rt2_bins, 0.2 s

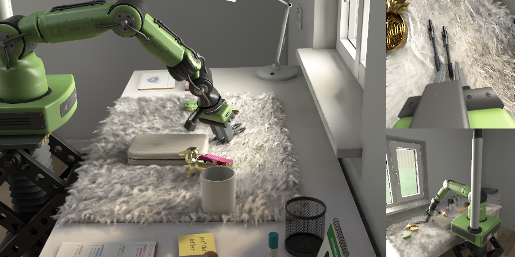R 571 80 18, 26 37 -89, 81 -58 0, 22. Camera 601 -1466 697, -7 92 -39, 100 6 -5

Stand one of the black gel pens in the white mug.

0 128 128 128 128 128 128 235
